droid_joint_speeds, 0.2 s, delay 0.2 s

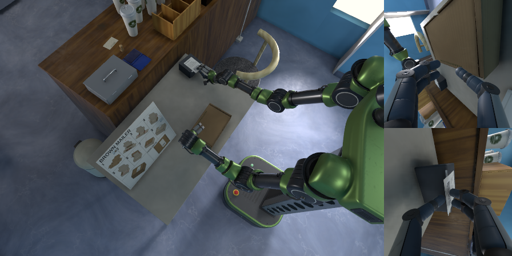R joints 4 27 55 -5 -45 8, 821 -286 858, 97 -15 -21, 21 -4 98, 9, tips 0 -14 145, 12 11 147, -12 13 146. L joints 3 16 93 16 -96 -102, 583 105 916, 1 -81 -59, 33 56 -76, 29, tips 0 24 145, 12 -23 147, -12 -23 146. Torso joints 633. Base. Camera 357 579 2170, 19 -34 -92, -83 -56 4

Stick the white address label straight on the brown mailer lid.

[0.00, 0.00, 0.00, 0.00, 0.00, 0.00, 1.00, 0.000, 0.012, 0.000, 0.000, -0.014, 0.000, 0.000, -0.011, 0.000, 0.00, 0.00, 0.00, 0.00, 0.00, 0.00, 0.77, 0.000, 0.000, 0.000, 0.000, 0.000, 0.000, 0.000, 0.000, 0.000, 0.000, 0.000, 0.000, 0.00]
